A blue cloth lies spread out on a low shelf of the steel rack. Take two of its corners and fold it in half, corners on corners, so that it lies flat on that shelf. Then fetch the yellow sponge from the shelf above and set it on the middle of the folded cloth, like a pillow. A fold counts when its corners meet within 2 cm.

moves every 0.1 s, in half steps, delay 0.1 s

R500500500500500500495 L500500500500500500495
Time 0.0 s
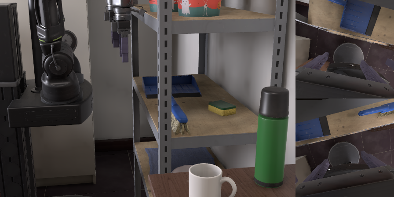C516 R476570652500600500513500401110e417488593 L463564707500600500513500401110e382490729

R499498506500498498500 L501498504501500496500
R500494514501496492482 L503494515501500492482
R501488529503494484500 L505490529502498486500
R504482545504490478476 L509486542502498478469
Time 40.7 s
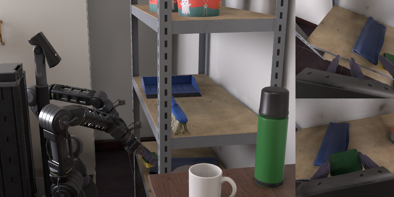C516 R508692677568571518527500404087e416613598 L479684720554582516529500404036e360627728

R585520549503494496500
R586512554501498494500
R586508554501500494500
R584508553501500494500
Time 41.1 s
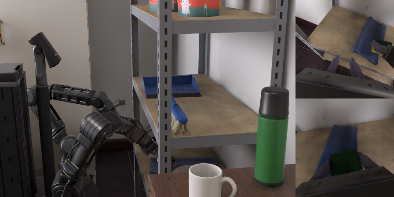C516 R526697688568570521530501404087e452621596 L479684720554582516529500404036e360627728

R578510550
R564516540500500500500
R550520525497500506500
R532522512497500506500
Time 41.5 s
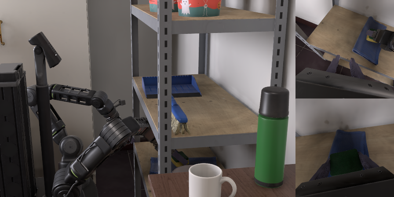C516 R541700698568570521529501404087e469631605 L479684720554583516529500404036e361627728

R516522503497498504500
R506514499500498502500
R502508498500500500523
hold
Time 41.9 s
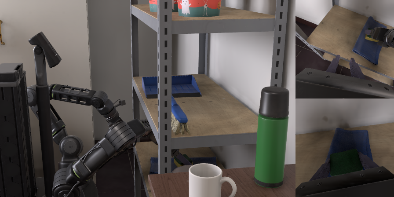C516 R545705699565573521530500405087e473635607 L480684720554583516529500404036e361626729

hold
R500500498
hold
hold
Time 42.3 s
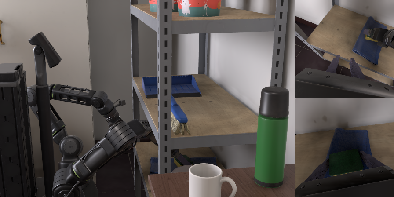C516 R545705699566573521530500405110e473635607 L480684720554583516529500404036e361626729

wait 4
R498496500
hold
hold
hold
R492492497500500498500
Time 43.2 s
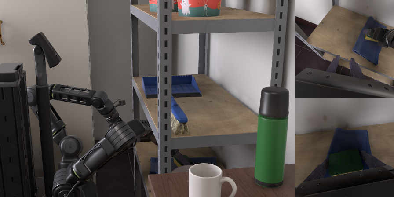C516 R544705699566573521530500405110e473634607 L480684720554583516529500404036e361626729

R483482495501500494500
R471468491504500491500
R460460487504500489500
R442460484
